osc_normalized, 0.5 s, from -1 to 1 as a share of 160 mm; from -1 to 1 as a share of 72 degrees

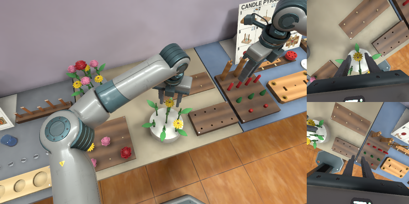R 592 -344 247, 1 0 -100, 31 -95 0, 26. L 622 -62 148, 2 -2 -100, -50 -86 0, 55. Base. Camera 298 90 793, 47 -12 -88, -29 -96 -2

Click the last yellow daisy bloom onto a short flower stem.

[0.000, 0.000, 0.000, 0.000, 0.000, 0.000, 0.59, -0.055, 0.499, 0.305, 0.003, 0.005, 0.007, 0.15, 0.000, 0.000, 0.000]
